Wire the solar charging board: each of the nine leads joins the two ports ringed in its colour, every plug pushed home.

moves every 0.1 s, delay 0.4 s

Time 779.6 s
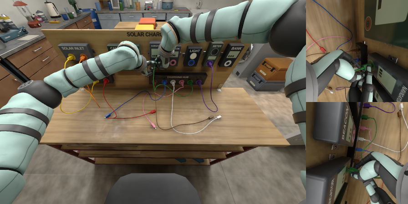C550 R501573373437549560549585481000t512532604i513550605m505538553e562514297 L500573368570512570517401500006t513474604i513449605m505464562e414558300 E500542

L502501501t500497500i500504500
L502502501t500497501i499500500
L502502503t500497501
L501501504t500499499i500503499
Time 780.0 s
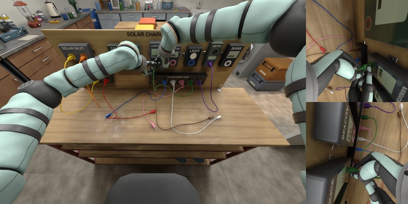C550 R501573373437549560549585481000t512532604i513550605m505538553e562514297 L500573368570512570517401500001t513471604i514453605m505464562e414558300 E500542

L500500505t501493497i502510497m500500499
L500499505t502487495i503516495m500500497
L500499506t503484494i503517493
L500498508m500500497
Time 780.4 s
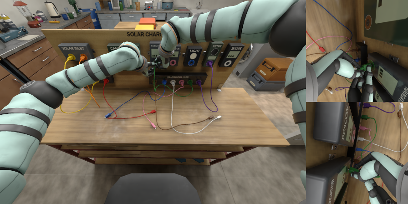C550 R501573373437549560549585481000t512532604i513550605m505538553e562514297 L501574368570512570517401500000t513470605i514454605m505464562e415559300 E500542

L499497510i500517492m500500497
L500498511
L500498511t505486495m500500497
hold
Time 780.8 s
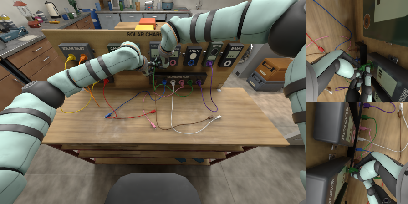C550 R501573374437549560549585481000t512532604i513550605m505538553e562514298 L501574370570512570517401500000t511468604i517457606m505464560e416559301 E500542

Rt506525488i505476488 Lm500500497
hold
hold
L503500510m500499499
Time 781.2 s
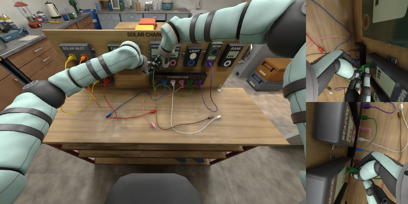C550 R501573375437549560549585481000t512532604i513550605m505538553e562515299 L501574371570513570517402501000t508466603i514456606m505464556e416559302 E500542

L504502510m500499499
L504501511
L503500511m500499499
hold
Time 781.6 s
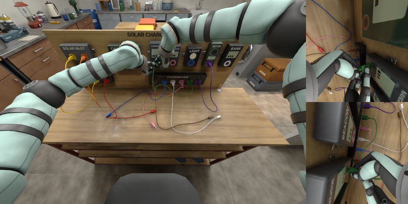C550 R501573375437549560549585481000t512532604i513550605m505538553e562515299 L501574371570513570517402501000t508466603i514456606m505464554e416559302 E500542

hold
hold
Rt507522489
hold
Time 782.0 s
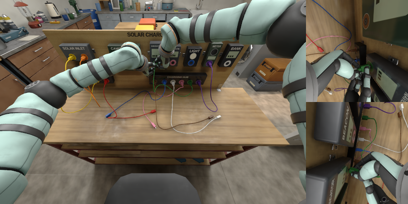C550 R501573375437549560549585481000t512533604i513551605m505538553e562515298 L501576372570513570518402501000t506466603i514456606m505462553e417559302 E500542

hold
R499498497t503512496i502486495 L499495499t508490497i503515493m500500501
Rt499500500i500499500 L498494492t508500500i501504497m500501504
R499499497t499499500i500501500 L498495492t506510502i499492500m500502507
R500497495t500499500i500502500 L496495495501500500500t504514502i499487500m500501508
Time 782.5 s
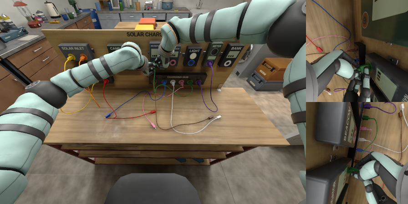C550 R501573374437549560549585481000t512533603i514551605m505538553e562515298 L501576371570513570518402501000t506465602i514456606m505462553e417559301 E500542

R505491491t501499500i500502500 L489494497t503514501i499485500
R512484486t500498500i500502500 L483492495t502512501i500491500m500500504
R518477476t501493500i500503499m500499503 L477487481t501505500i500496500
R521472468i500502499m500499506e525475479 L475484467501501501500i499500500m500500501
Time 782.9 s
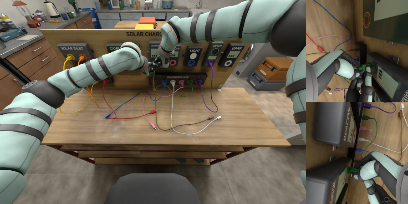C550 R501573373437549560549585481002t511531604i513553606m505538553e563513296 L501575369570513571518402500002t512472604i513450605m505464559e415559299 E500542

R525472465501499499500i500500499m500498506e527475475 L480490463505505506500t500498500i500501500
R531474467501499498500m500500505 L488500467509509512500i500501500
R538480473503500497500m500500502 L496510473512512517500
R544485478504500496500i499499500m500500502 L502516479515515520500
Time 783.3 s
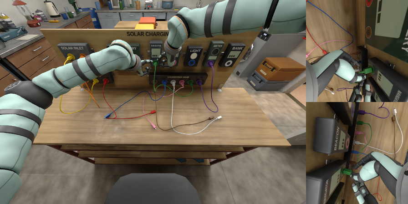C550 R508565364437549561549585481008t512526604i513557605m505537555e572505289 L492570361570512570518402499016t513481604i513442605m505464563e405556295 E500542

R548488480505500495500m500500502 L504519481516516521500
R548488480505500495500 L505520479516516521500
R547488479505500495500e537506471 L505519478516516521500
R547488479505500494500m500501501e539514472 L505519478516516521500
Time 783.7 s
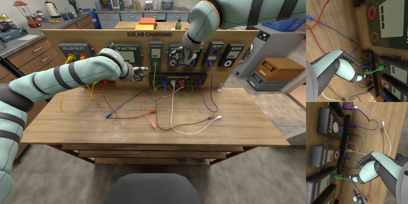C550 R522557354438548562551585485010t512524604i513556605m505536560e583498280 L489573351577517562535408481014t513480605i513442605m505464563e399555293 E500542

R548488480505501494500e539519471 L505519479515516521500
R547488481505501495500e537524470 L505519480515515521500
R546489482505500495500e532525469 L505519480516515520500e503504502
R541490484505500495500e527526472 L504519479516516520500e505491504
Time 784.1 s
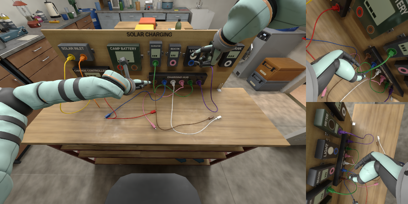C550 R545551344442547566558581493010t512524604i512556605m505536562e605500263 L491584340583531546554436446014t513479605i513442605m505464563e398559291 E500542

R525493489 L504518480515515520500e509479508
L504517481514514519500e514476510
L503515484512512516500e516478510
L501512487510510513500e516481508
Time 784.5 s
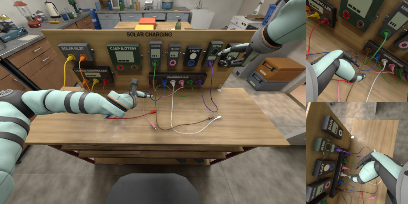C550 R565547337445545570563578499010t512524604i512556605m505537562e619511249 L493593331580547536554469422014t513479605i513442605m505464563e399559292 E500542

L500507491506506508500e510489505
hold
hold
hold
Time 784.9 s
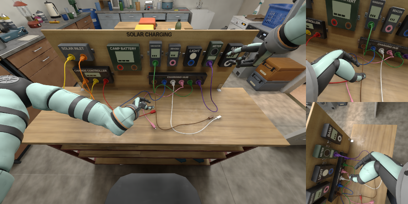C550 R567547336446545571564577500010t512524604i512556605m505537562e620512248 L495600325574559533544495410014t513479605i513442605m505464563e403552296 E500542

hold
hold
R499498499
L499498499
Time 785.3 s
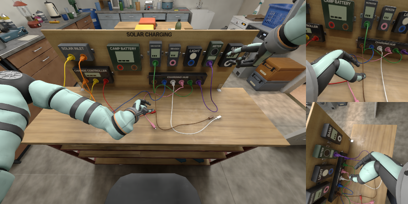C550 R567547336446545571564577499010t512524604i512556605m505537562e620512248 L495602324572561532541501409014t513479605i513442605m505464563e406549297 E500542

R499498499
L499499499
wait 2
B500505500
R499498499 B500517500
B500531500
B501540500
B501539500
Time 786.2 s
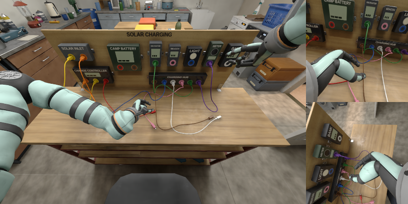C550 R567546336446546571564577499010t512524604i512556605m505537562e620512248 L495602324572561532541500409014t513479605i513442605m505464563e406549297 E500542

B500528500
B500512500
hold
hold
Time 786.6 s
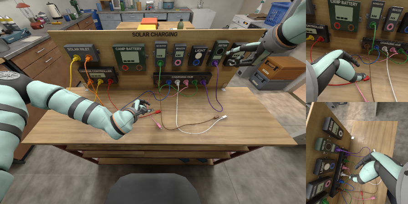C550 R565546336446545571564577499010t512524604i512556605m505537562e618511249 L493602324572562532541500409014t513479605i513442605m505464563e403549296 E500542

hold
hold
hold
hold
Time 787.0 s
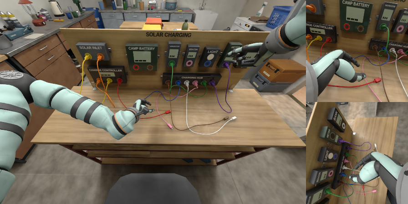C550 R568546336446545571564577499010t512524604i512556605m505537562e622512247 L496602324572562532540500409014t513479605i513442605m505464563e408549297 E500542

hold
hold
hold
L510512503e516500508
